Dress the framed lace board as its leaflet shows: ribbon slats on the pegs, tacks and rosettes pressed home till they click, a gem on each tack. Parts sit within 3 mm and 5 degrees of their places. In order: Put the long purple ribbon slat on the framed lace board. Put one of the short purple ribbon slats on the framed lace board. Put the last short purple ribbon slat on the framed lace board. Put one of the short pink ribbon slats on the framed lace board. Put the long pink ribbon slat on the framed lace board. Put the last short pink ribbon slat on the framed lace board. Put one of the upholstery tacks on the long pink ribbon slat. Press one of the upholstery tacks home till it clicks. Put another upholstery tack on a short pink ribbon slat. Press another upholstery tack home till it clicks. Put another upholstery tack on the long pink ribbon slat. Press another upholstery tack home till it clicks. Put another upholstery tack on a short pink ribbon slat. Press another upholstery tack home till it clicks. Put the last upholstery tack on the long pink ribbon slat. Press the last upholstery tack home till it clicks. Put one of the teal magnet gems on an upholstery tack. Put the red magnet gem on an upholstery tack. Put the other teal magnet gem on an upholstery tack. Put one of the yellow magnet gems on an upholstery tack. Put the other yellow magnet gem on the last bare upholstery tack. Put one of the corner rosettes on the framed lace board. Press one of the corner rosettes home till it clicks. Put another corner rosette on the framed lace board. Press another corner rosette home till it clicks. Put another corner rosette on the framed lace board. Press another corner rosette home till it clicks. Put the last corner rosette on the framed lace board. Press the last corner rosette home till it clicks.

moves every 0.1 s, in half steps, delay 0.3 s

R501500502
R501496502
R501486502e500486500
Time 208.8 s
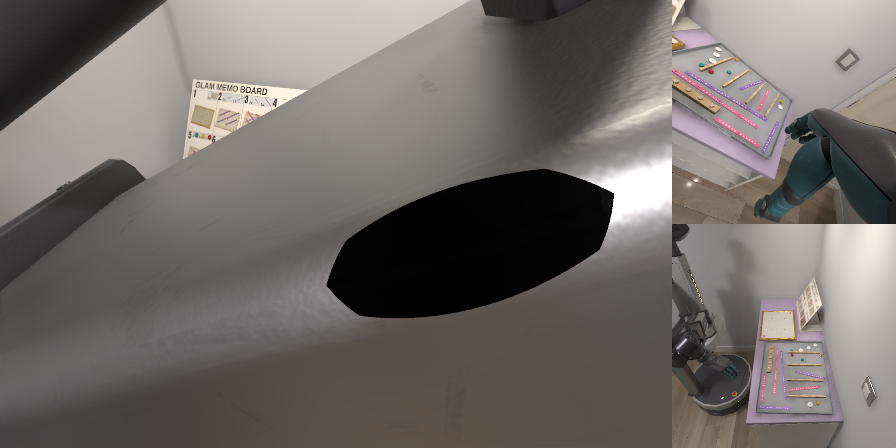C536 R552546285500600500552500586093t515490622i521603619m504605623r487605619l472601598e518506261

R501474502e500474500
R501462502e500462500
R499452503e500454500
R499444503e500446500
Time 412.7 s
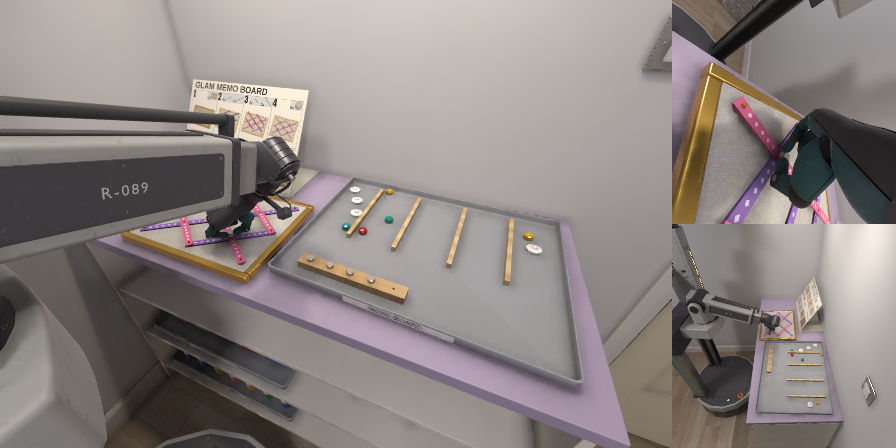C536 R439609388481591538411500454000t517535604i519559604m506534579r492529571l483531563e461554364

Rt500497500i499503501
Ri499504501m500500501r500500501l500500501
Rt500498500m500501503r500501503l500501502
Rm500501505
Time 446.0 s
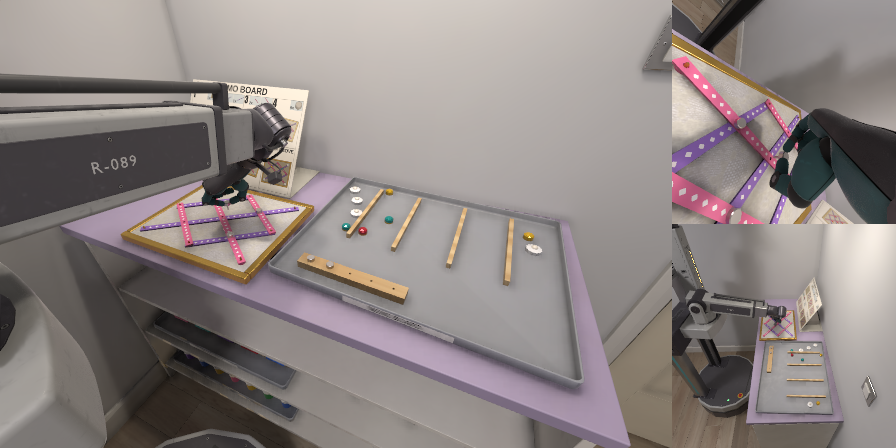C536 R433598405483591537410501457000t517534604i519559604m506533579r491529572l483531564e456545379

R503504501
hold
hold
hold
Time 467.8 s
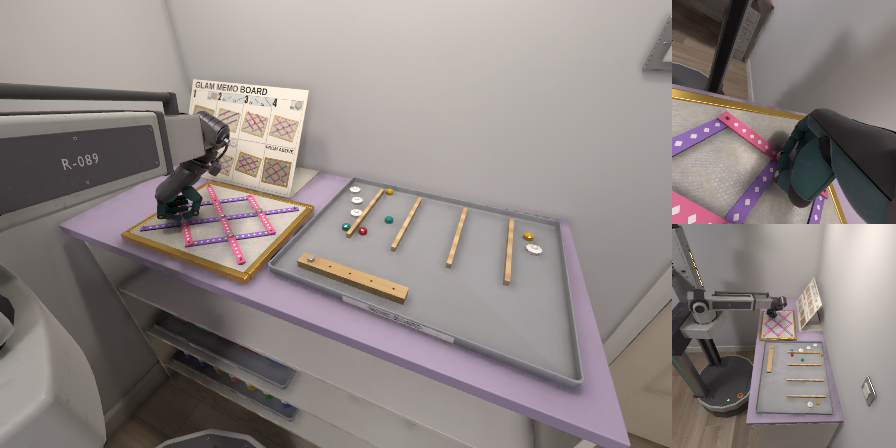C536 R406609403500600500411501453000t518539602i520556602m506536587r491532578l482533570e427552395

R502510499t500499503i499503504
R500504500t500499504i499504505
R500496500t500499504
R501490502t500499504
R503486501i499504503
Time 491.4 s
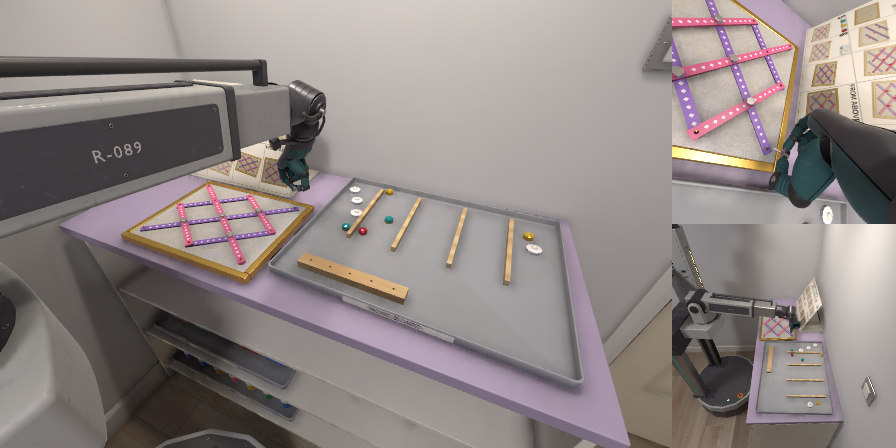C536 R477598417526595483438530572000t518534603i519561605m507534578r492530571l483531563e473538387

R541500490507528491500
R541500490507526491500
R542500491508526493500
R542500491508528493500
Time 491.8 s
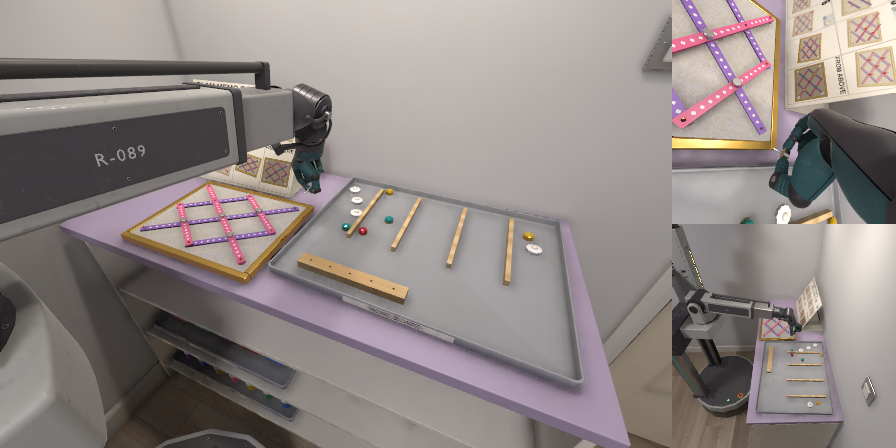C536 R486598416528594483455529585000t518534603i519561605m507534578r492530571l483531563e475538382

R542500491509528490500
R542500491509528490500
R542500491507526491500t500500501i500496498m500500501
R542500491507526491500
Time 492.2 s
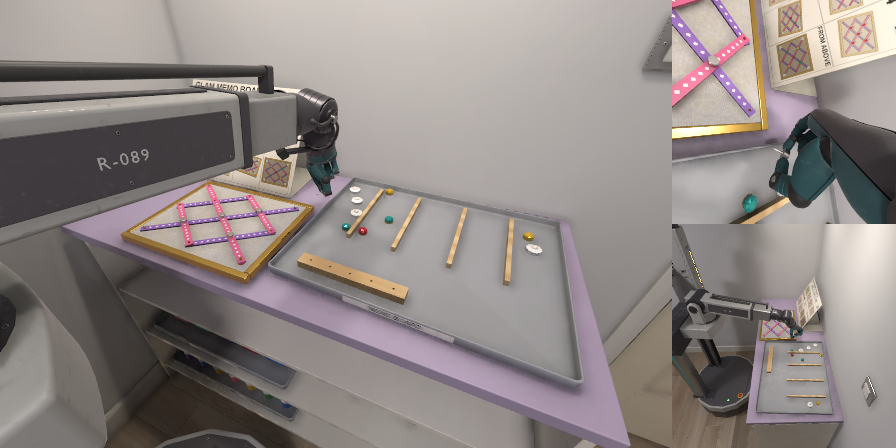C536 R494598414530594483475525593000t518534603i519561605m507534578r492530571l483531563e477539377

R539502490509526490500
R539502490509528490500
R542500491509528490500t500502499m500500499r500500498
R542500491509526490500
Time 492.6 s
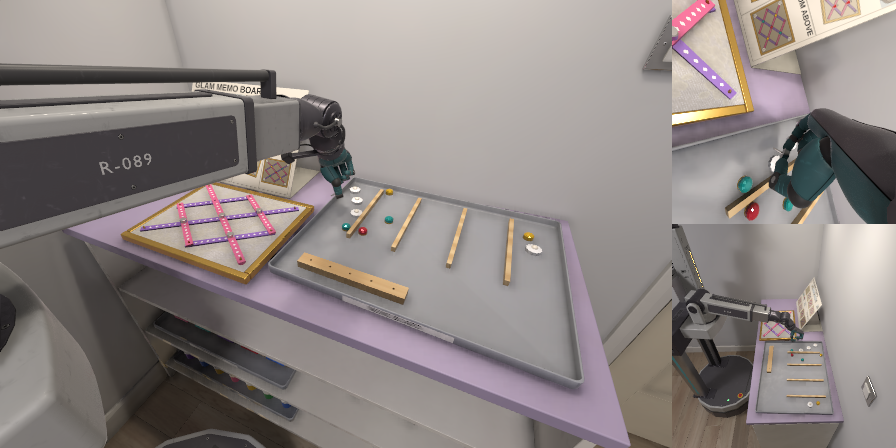C536 R503598412532593482495520598000t518533604i519560604m507533578r492530571l483531563e479540374

R542500491510526492500
R542500491510526492500
R542500491509528490500
R542500491509528490500
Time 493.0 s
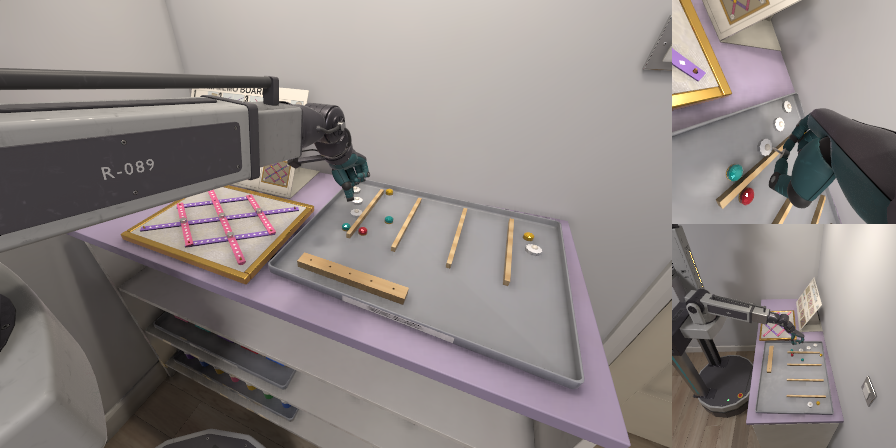C536 R511598410534592482515513598000t518533605i519560604m507533578r492530570l483531563e480542371

R540504492507526491500
R535518492507522491500
R530532494506518494500
R518544496503510497500
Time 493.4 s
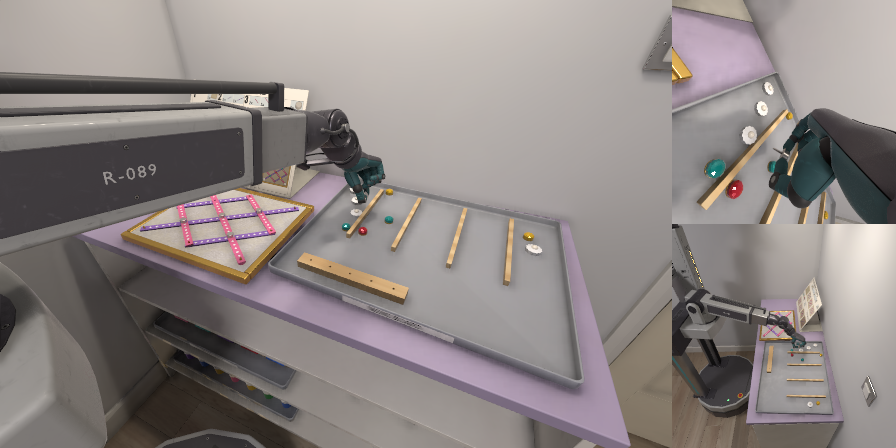C536 R520598408536592482535505594000t518533605i519560604m507533577r492530570l483531563e481544370

R506546500501504497500
R500532500
hold
hold
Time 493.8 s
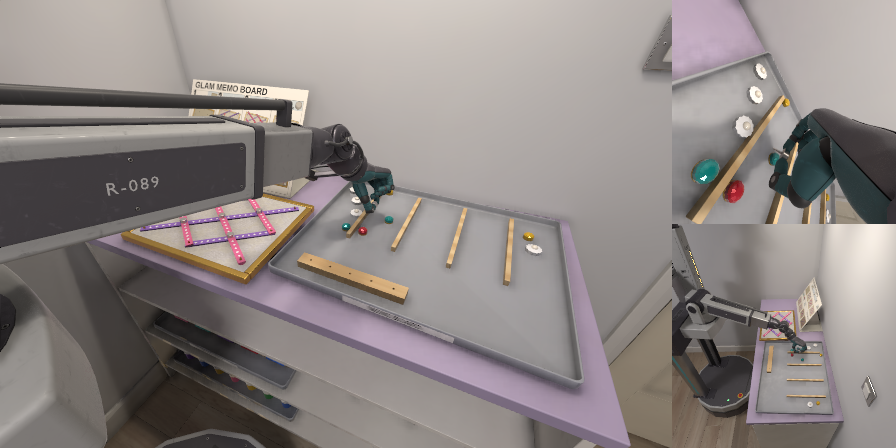C536 R525605407537591481545500590000t518533605i519560604m507533577r492530570l483531563e483550371

hold
hold
hold
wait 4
R501510502
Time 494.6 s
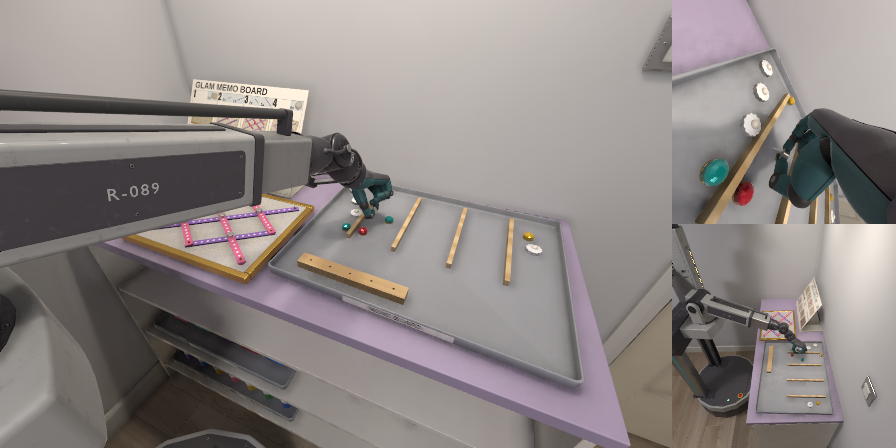C536 R524608407538591481545500589000t518533605i519560604m507533577r492530570l483531563e483554371

R501518504
R499522504
R499522504
R493514505
R489504506
R489498506
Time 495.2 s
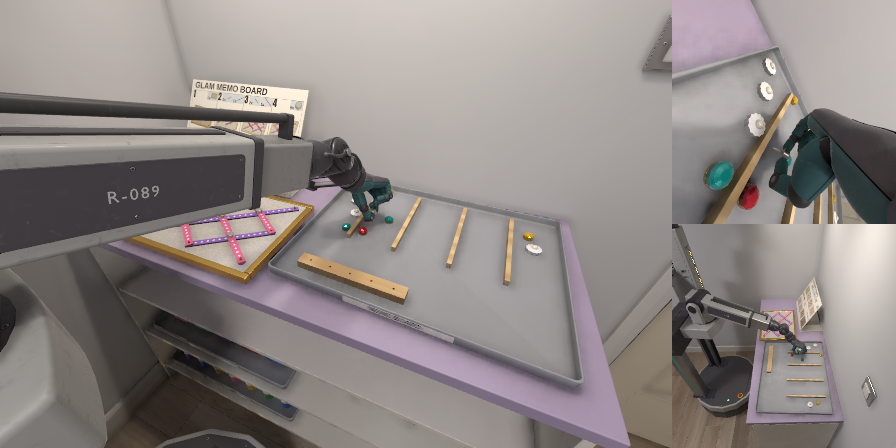C536 R524611408538591481545500589000t518533605i519560604m507533577r492530570l483531563e483556371

R491494505
R493492505
R495494504
R495496504
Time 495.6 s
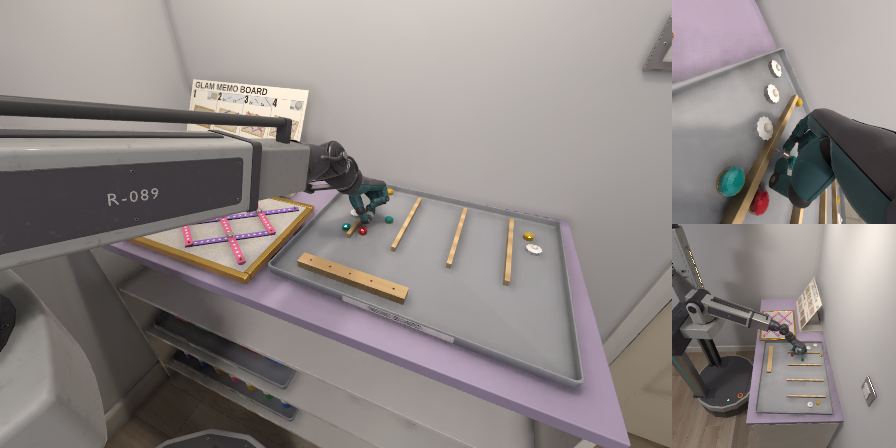C536 R522612409538591481545500589000t518533605i519560604m507533577r492530570l483531563e481557372

R495498504
R493498505t499502498i500497499m500500501r499500500
R493498505
R495498504
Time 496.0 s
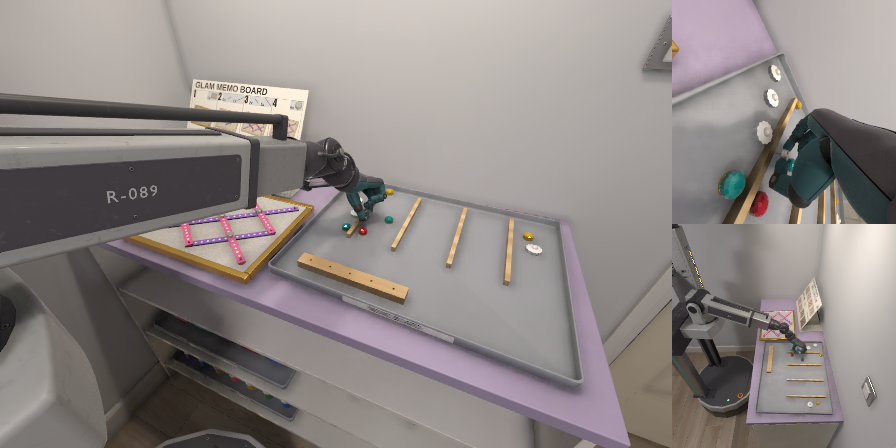C536 R521611409538591481545500589000t518533605i519560604m507533577r492530570l483531563e480556373

R495500504
R495500504
R495500504
R504500499
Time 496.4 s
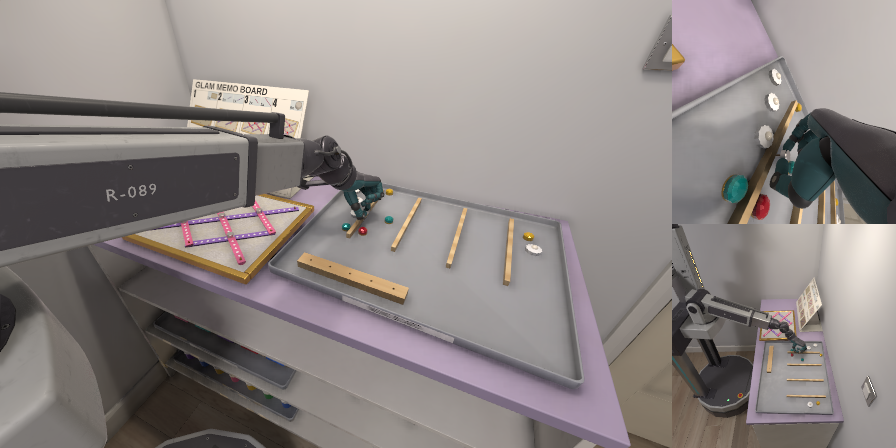C536 R519610410538591481545500589000t517534604i518561605m507533578r492530571l482531563e479556373

R511496496
R511480496
R508468497
R506474498
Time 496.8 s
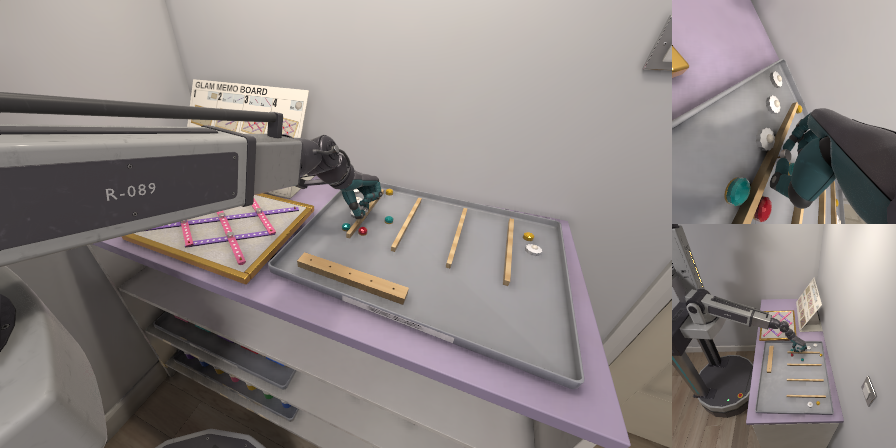C536 R519610411538591481545500589000t517534604i518561605m507533578r492530571l482531563e478556373

hold
R502500499
hold
hold
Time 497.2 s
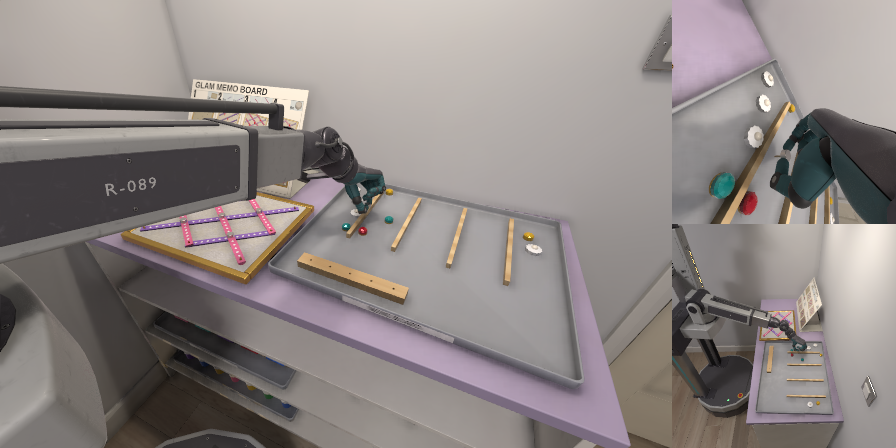C536 R520606410538591481545500589000t517534604i518561605m507533578r492530571l482531563e479552373

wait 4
R494472502498502501500
R482450504498504501500
R450458509501508502500
R416484515501514502500
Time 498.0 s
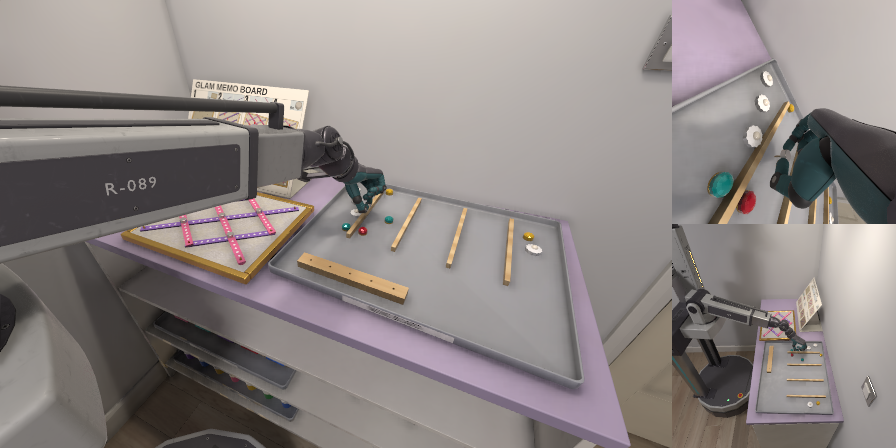C536 R520606410538591481545500589000t517534604i518561605m507533578r492530571l482531563e479552373

R397498520501518502500
R393500521501520502500
R394500519501520502500
R394500519501518502500
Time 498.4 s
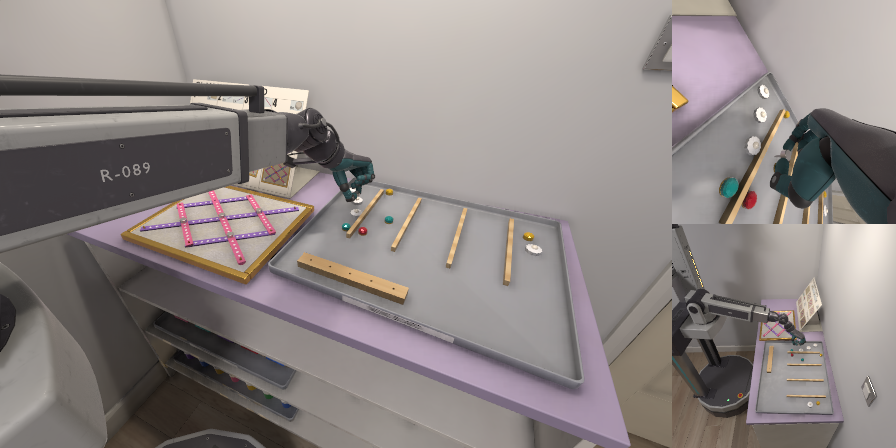C536 R510598411536591479550500587000t517534604i518561605m507533578r492530571l482531563e470545375

R394502519499518503500
R395502521499520503500t501501499i501496497r500500499
R395502521499520503500
R393500521499518503500
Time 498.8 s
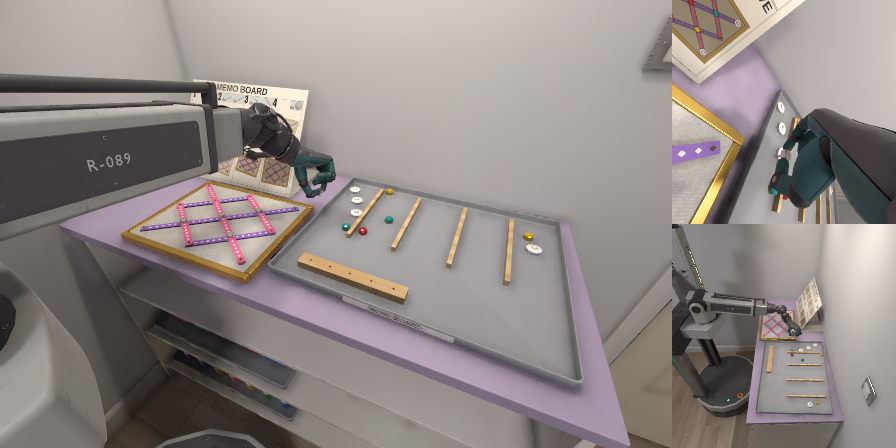C536 R488598415532591476561499579000t517534604i518561605m507533578r492530571l482531563e450545380

R393500521498518501500m500500499r500500498l501500500
R395500521498520501500
R395500521499520503500
R395500521497518503500
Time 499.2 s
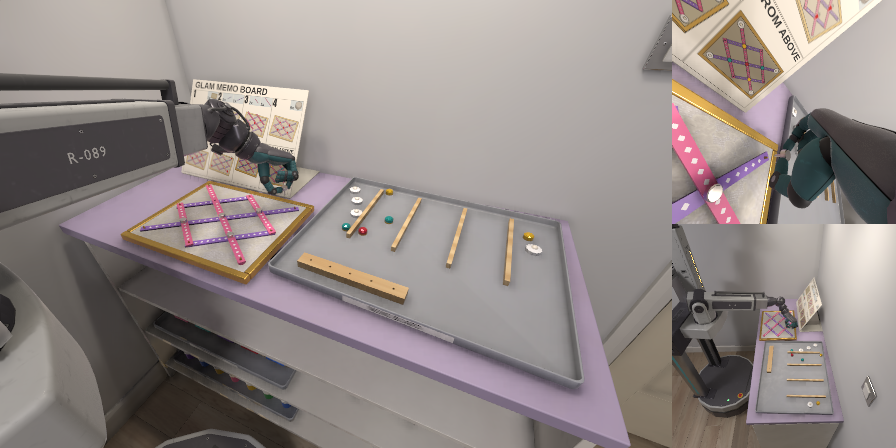C536 R465598419528592471572500570000t518534604i519560604m507533578r492530571l482531563e431545387

R395502521496518501500
R397502520496518501500
R402502518496518501500
R415504518496516501500
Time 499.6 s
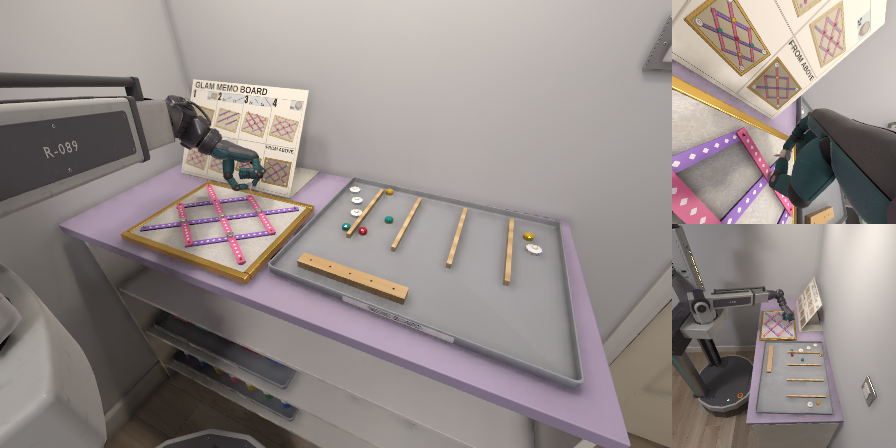C536 R442598422524591467581500559000t518534604i519560604m507533577r492530570l483531562e411545395

R445518511498510501500
R473532508499506503500
R492526503499502503500
hold
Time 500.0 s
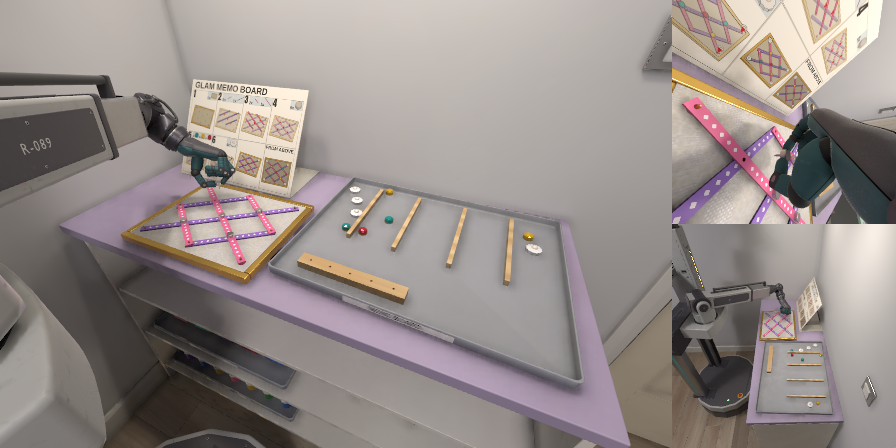C536 R422598426521591463587499548000t518534604i519560604m507533577r492530570l483531562e394546404

hold
hold
hold
hold
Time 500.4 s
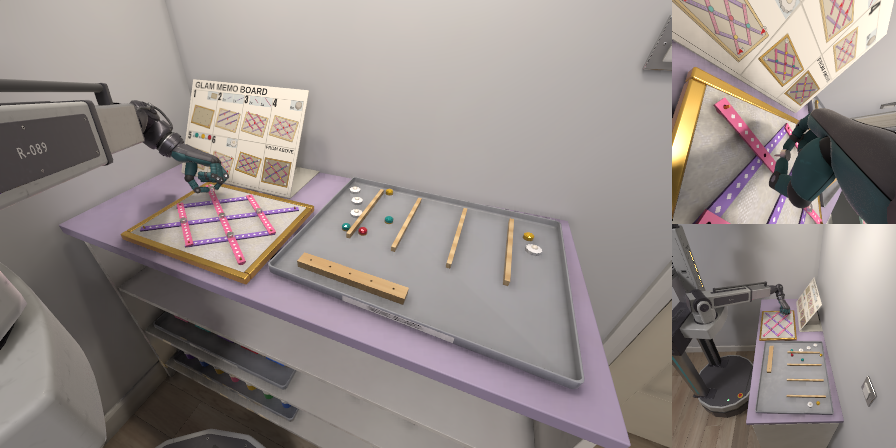C536 R418603426520591462589500546000t518534604i519560604m507533577r492530570l483531562e390550405

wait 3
R501510502
R499520504
R499520504
R503514501
R506510498
R508508497
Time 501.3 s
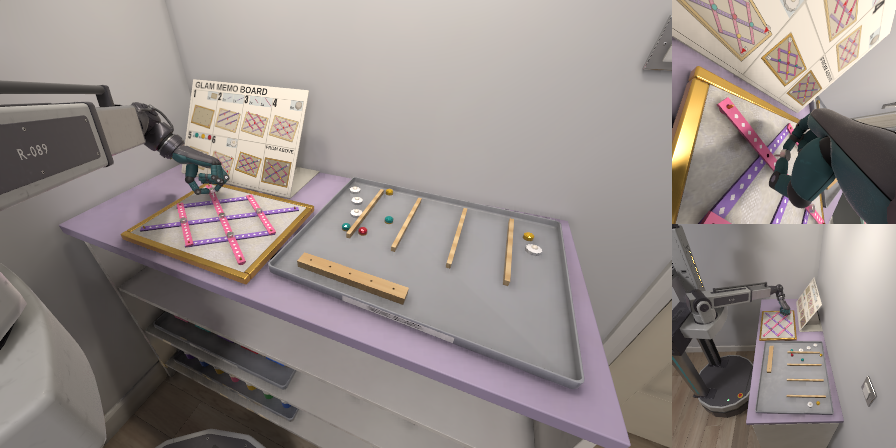C536 R418605427519591462589500546000t518534604i519560604m507533577r492530570l483531562e390551406

R504506499
R501506502
hold
hold
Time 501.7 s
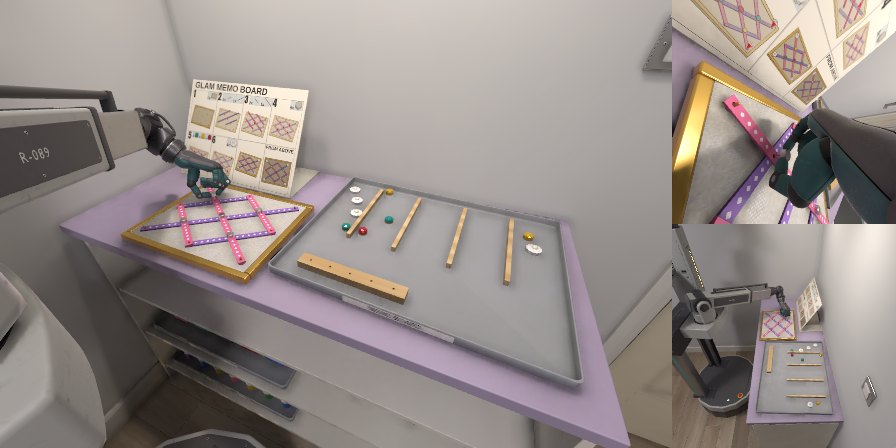C536 R418607427519591462589500546000t518534604i519560604m507533577r492530570l483531562e391554406

hold
R502502499
R502506499
R502506499
R504506501
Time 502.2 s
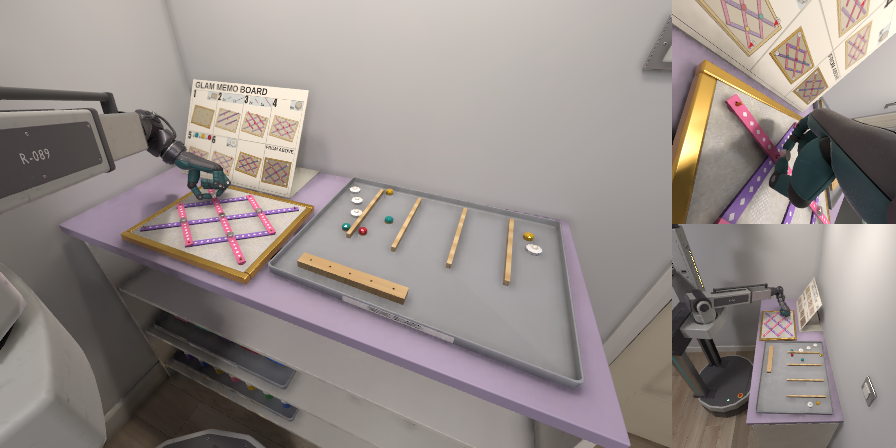C536 R418608427519591462589500546000t518534604i519560604m507533577r492530570l483531562e391554406

hold
R502504499
R502502499t499501498i500497499m500500501r499500500l501500501
hold
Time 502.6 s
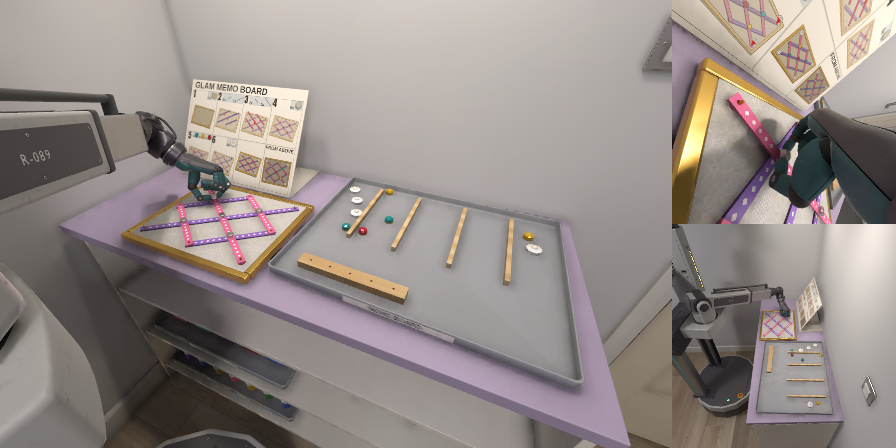C536 R418609427519591462589500546000t518534604i519560604m507533577r492530570l483531562e391555406

hold
Rt500501500i500498499r500500499
Rt500500501i500500499m500500499r500500499l500500499
Rt501499501
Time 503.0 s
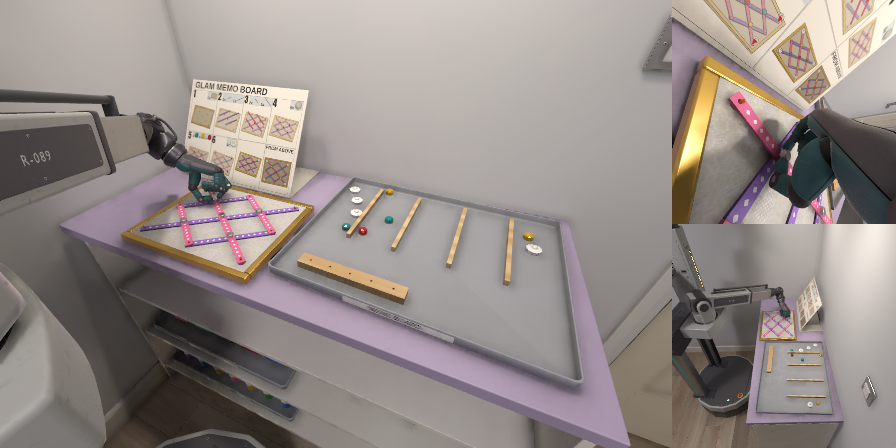C536 R418610427519591462589500546000t518534603i518561605m507533578r491530570l483531563e391556406

Ri500501500
Rt500498500
Rt500498500i500501500l501500501
Rt500496501i500503500
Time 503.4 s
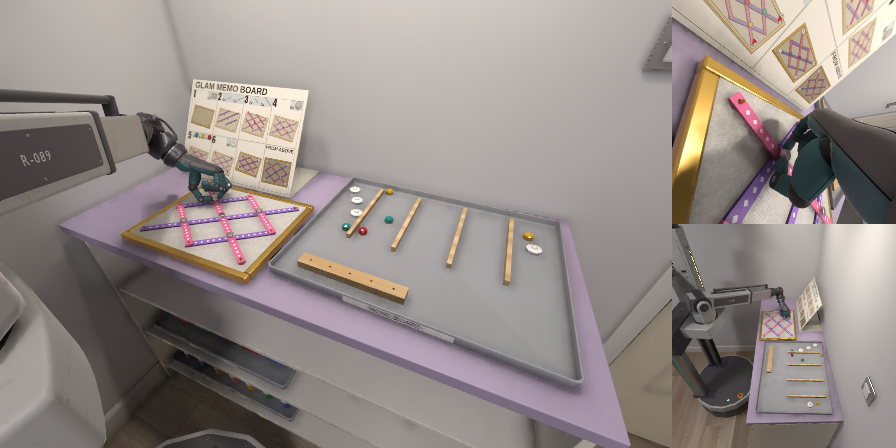C536 R418610427519591462589500546000t518534604i518562604m507533578r492530570l482531562e391556406

Rt500498499m500500501r500500501
Rt500500499m500501503r500501503l500501502
Rm499502507r500500504l500501504
Rm499502507r500500505l500501504
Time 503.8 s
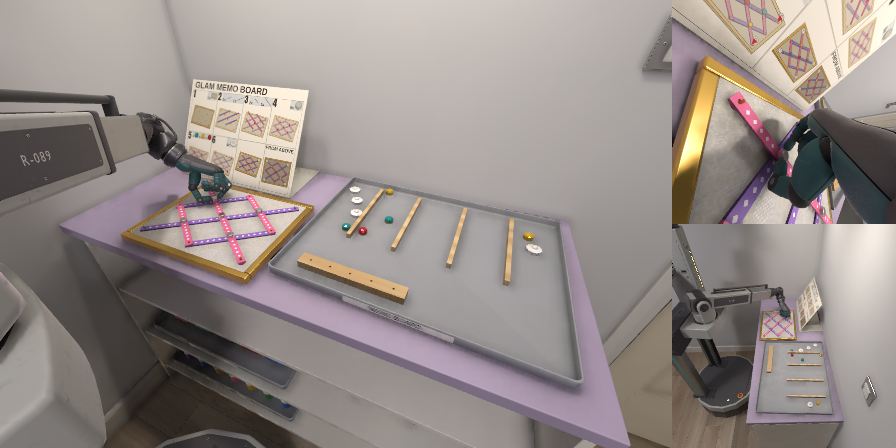C536 R418610427519591462589500546002t518531605i518563604m507533577r492530570l482531562e391556406

Rr500501504
Rm500501503r500501503l500501502
Rm500501502l500501504
hold
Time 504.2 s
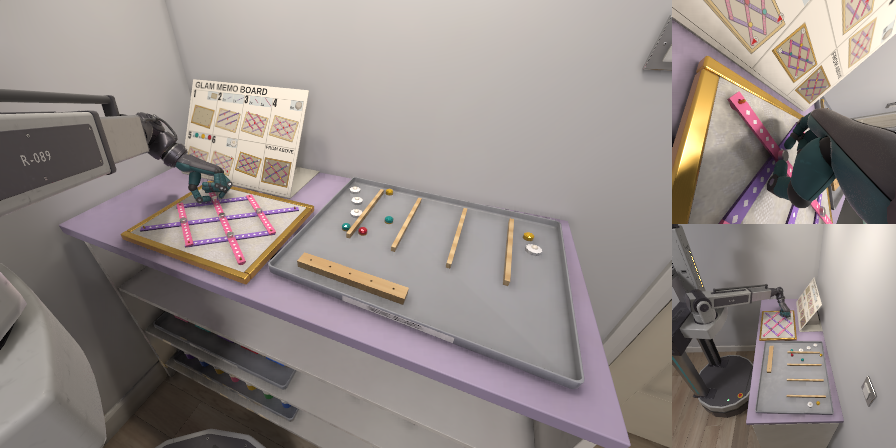C536 R418610427519591462589500546004t518531604i518565605m506535583r492530574l482531565e391556406

R503498501l500500503
R503494501
R502490499
R502488499
R502490499506500504500t500503501i500497500
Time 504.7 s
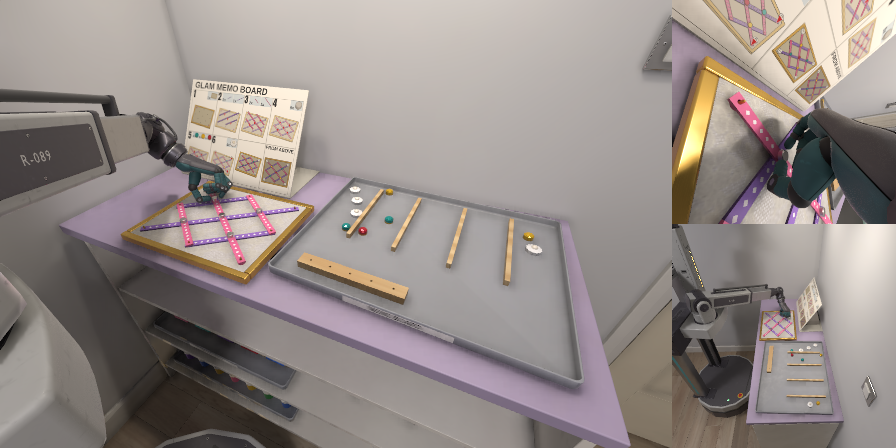C536 R418610427519591462589500546005t518531604i518565605m506536586r492531578l482532570e391556406

R503494501516500509500t499505501i500496500
R502496499524500513500t499504500i500496499
R502496499528500513500t500503500i501495499
R502496499528500513500i501495499
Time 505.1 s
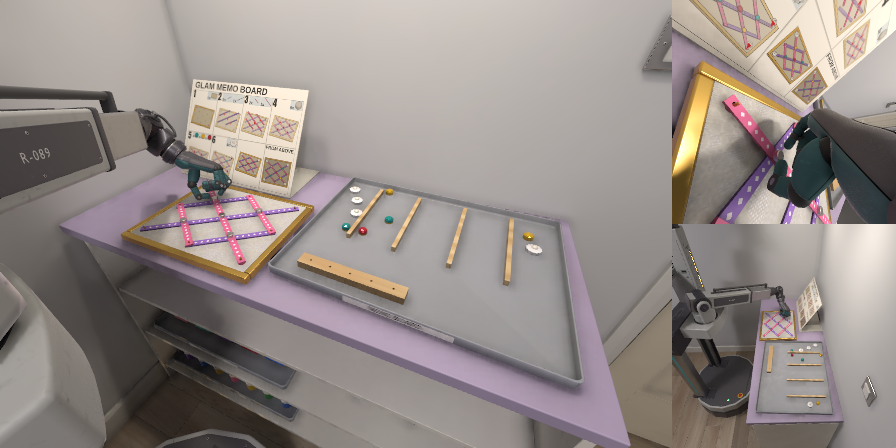C536 R418608427518592465589501547003t518532604i518564605m506536586r492531578l482532570e391554405

R502498499528500513500t500501500
R502498499526500514500t500502500
R502498499526500514500
R502500499521500512500t500503498i500496498m500500499r500500499l501500500
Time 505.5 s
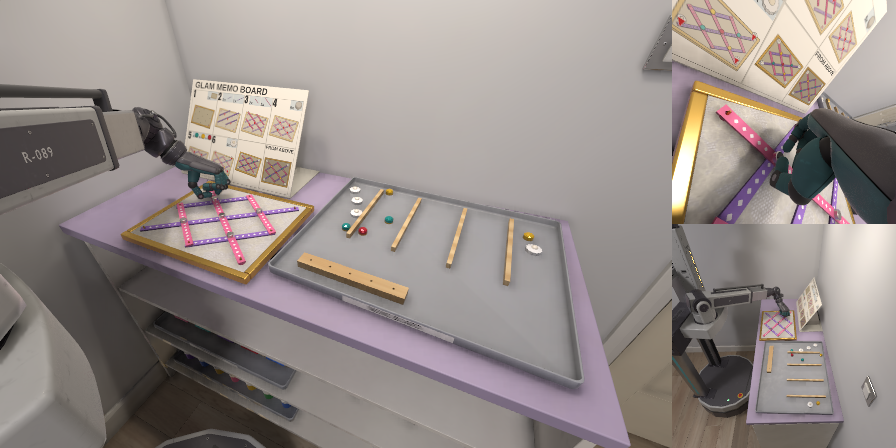C536 R418607427509598483588500547000t518536604i519558604m506536586r492531578l482532570e395551397

R502506499t500500499i499500500m500500501r499500500l500500501
R503510501t500500499i500499499m500500501
R503512501t500500501i500502501m500500501
R503512501
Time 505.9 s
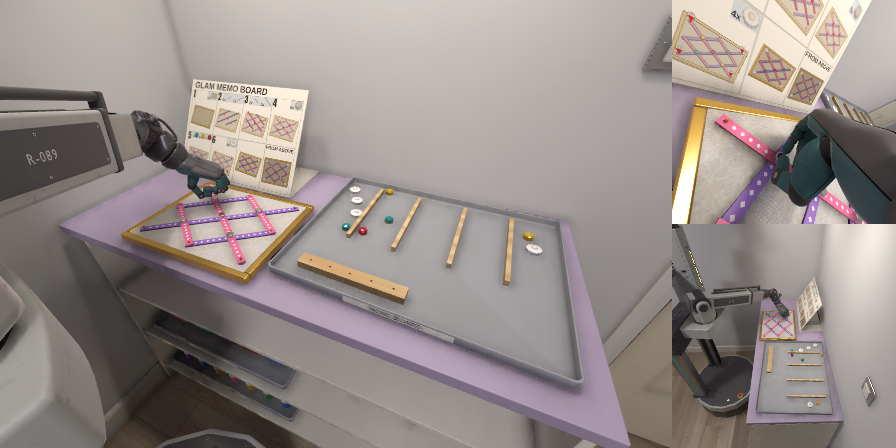C536 R417607428500600499588500547000t518539603i519555603m506536586r492531578l482532570e399550388

R502512499t500501500
R502514499t500500501
R503518501i499501502
Rt500500502
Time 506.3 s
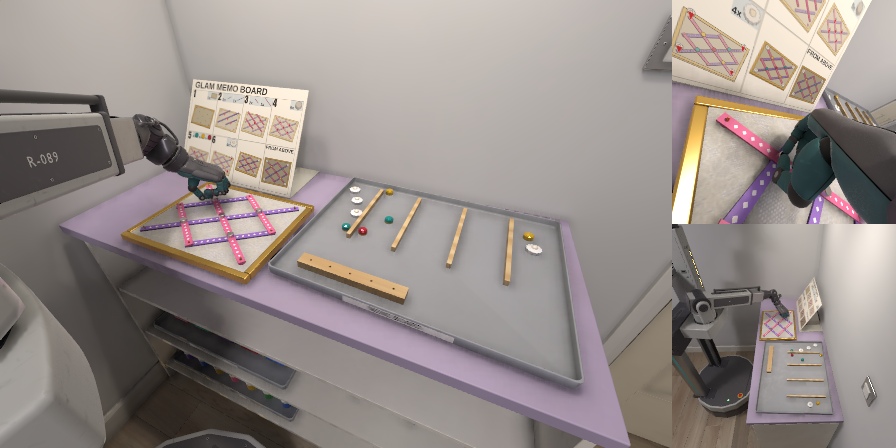C536 R417609428500600500588500547000t517539603i520556602m506536587r491531578l481532571e399552388

R503516501500502500500t500500503i499502503r501500500
Rt501500502i500501502
Rt501502501i500499501m500500498r500500498l501500499
Rt501504499i500496499m500498496r500499496l502499496
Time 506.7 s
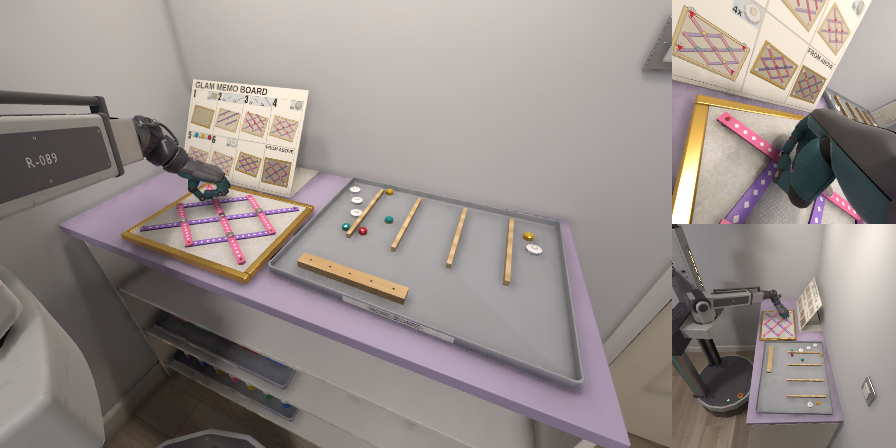C536 R417609428500600500588500547000t517539602i519556602m506536587r491531578l481532571e399552388

R503512501t501505499m500498496
R502506499t501505499m500498496r500499496l502500496
R504496499t501504500i500498500m500498496r500499496l502500496
R504490501t501502501i500500501m500498496r500499496l501499496
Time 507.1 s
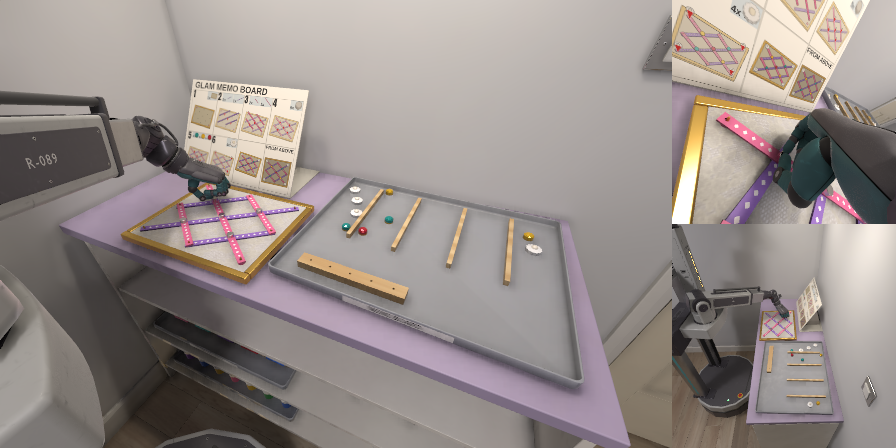C536 R417610428500600500589500546000t517540601i520555601m506535584r491531576l482531568e399552388

R503482501t501501501i500501501m500499496r500499496l501499496
R502478499t500497502i499504502m500503505r500501503l499502507
R513478495500496500500t500495502i499505502m500504506r500502505l499502508
R533480492500492500500t500492501i499507502
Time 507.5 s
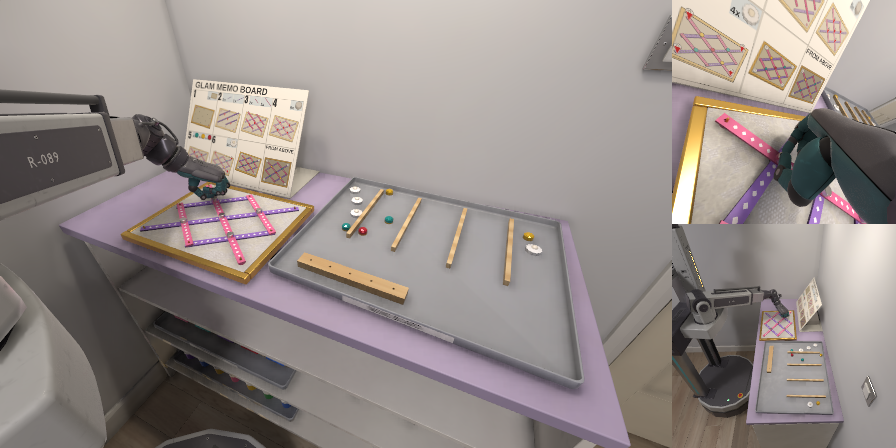C536 R417608428500600500589500546000t517542602i520554602m506533580r492529572l483531563e399552388

R559484487500488500500t500490502i499509502m500501503r500501502
R582492481500484500500t500489501i499510502
R599498475500482500500t500491502i499509501
R605500473500480500500t500494501m500500501
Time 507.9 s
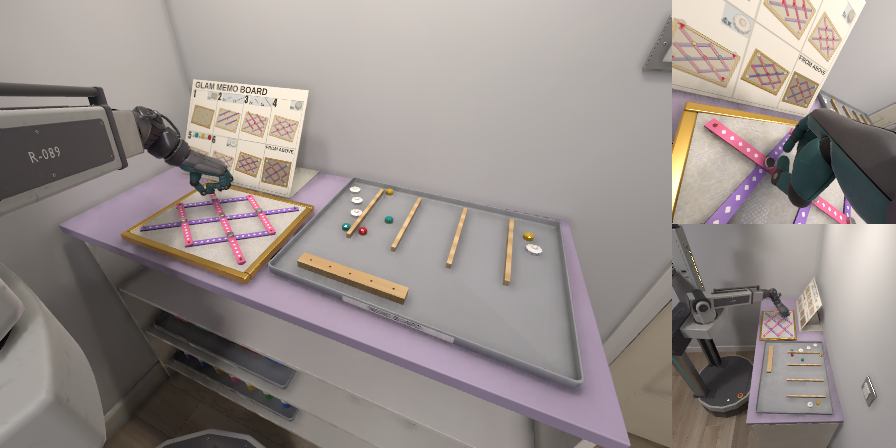C536 R421604427500600500587500549000t517536604i519560604m507536585r492531577l482532570e401548386

R605500473502480499500t500497499
R605500473502480499500
R604500471500480500500
R604500469500480500500
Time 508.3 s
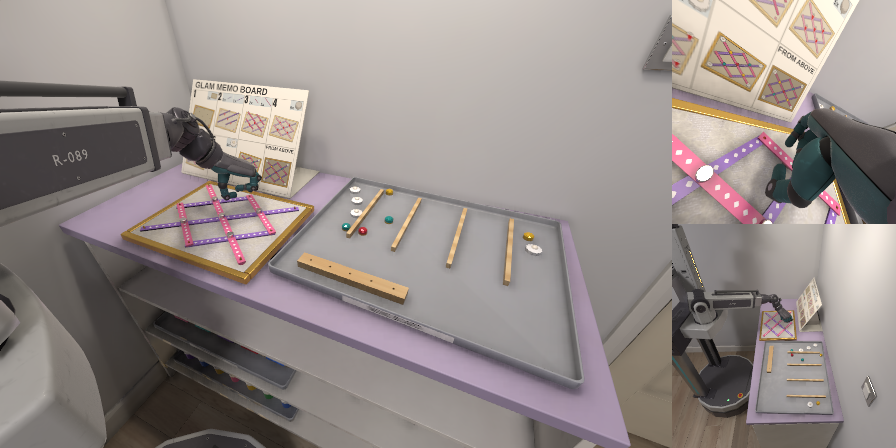C536 R441603422500600499579501561012t518526605i518570605m507536587r492532578l482532570e419547379

R603500467502480499500
R603500467501480497500
R602500465499480498500
R602500464500480500500
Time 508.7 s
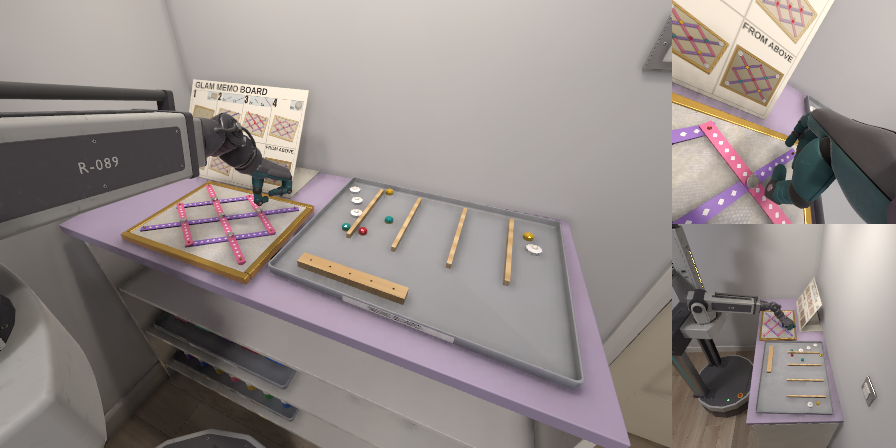C536 R463603416499600500569501572013t518525604i518571605m507536587r492532578l482532570e438546371

R602500464500480500500
R602500464499480498500
R597500463499482498500
R588500466501482497500
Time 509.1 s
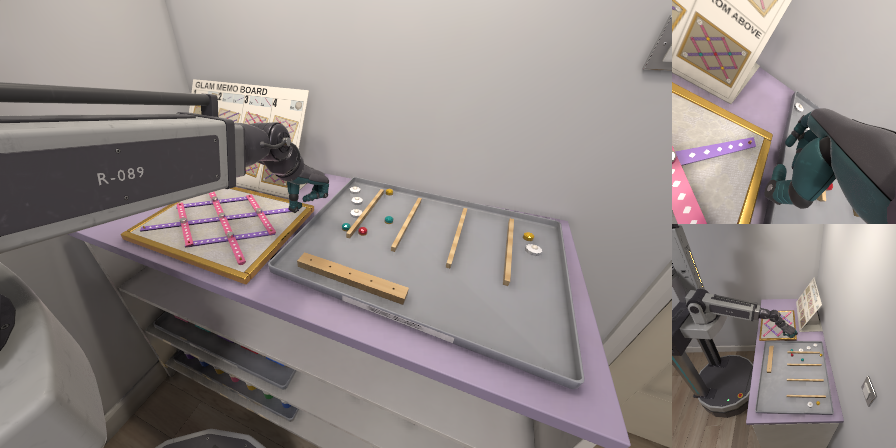C536 R484603409499600500558501581013t518525604i518571605m507536587r492532578l482532570e458546363

R567510474502486499500
R540528486500492500500
R515532495
R504518499
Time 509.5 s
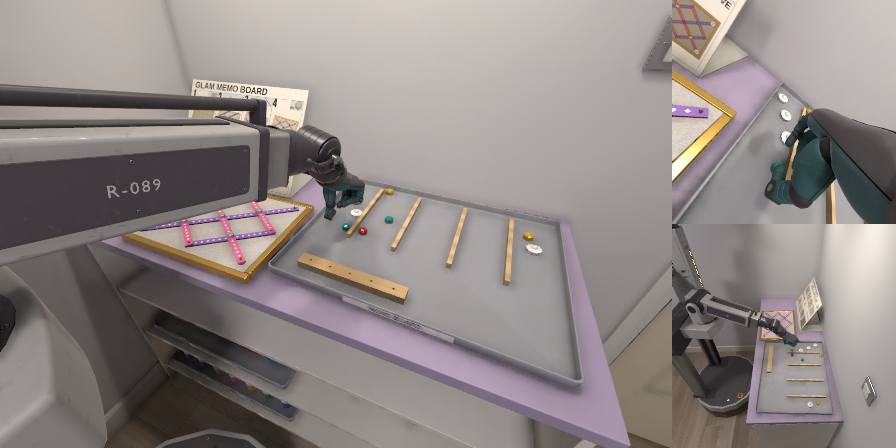C536 R503603401500600500547500588013t518525604i518571605m507536587r492532578l482532570e477547357

hold
hold
hold
hold
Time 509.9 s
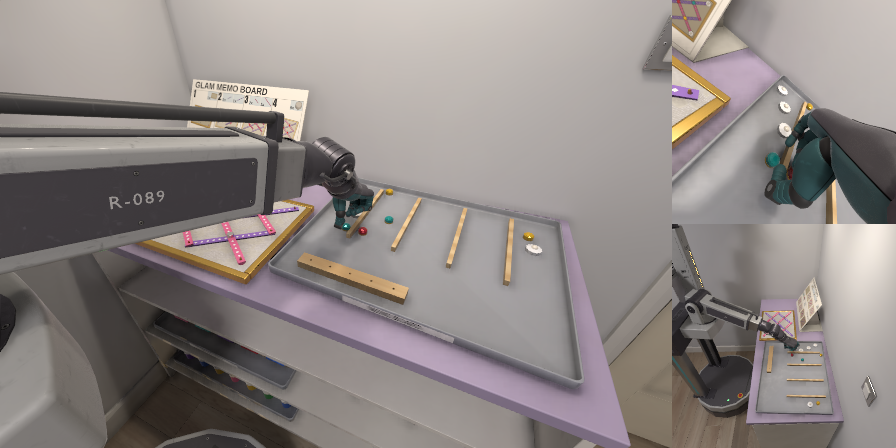C536 R506608400500600500545500589013t518525604i518571605m507536587r492532578l482532570e482551355

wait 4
R503512503
R504524505
R504530505
R502528506
R501522504
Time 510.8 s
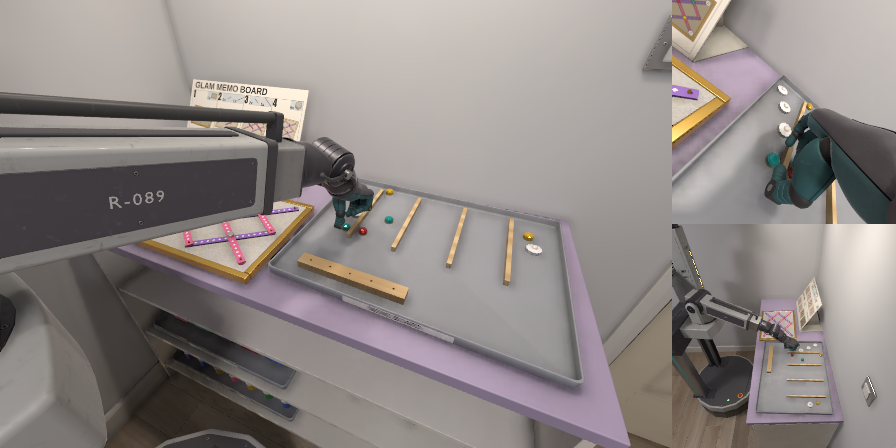C536 R506608400500600500545500589013t518525604i518571605m507536587r492532578l482532570e482551355

R501518502
R502512499
R503508501
hold
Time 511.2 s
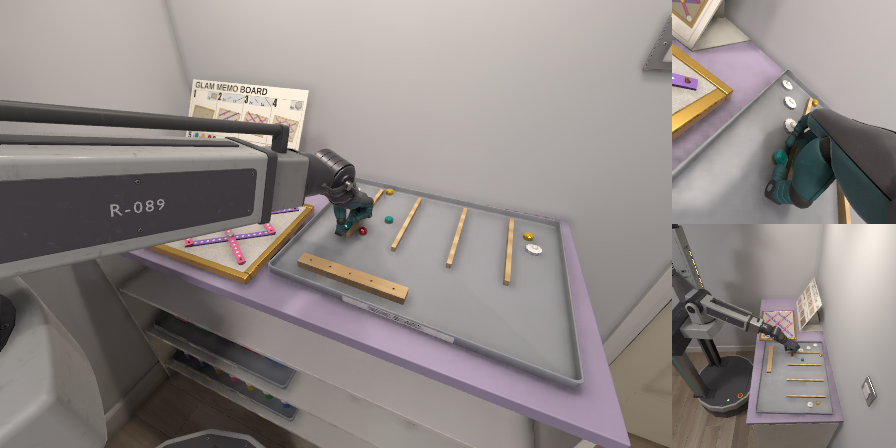C536 R506614401500600500545500589013t518525604i518571605m507536587r492532578l482532570e482556357

Ri499500500
hold
hold
Rt500503500i500497500
Rt500505500i501496500
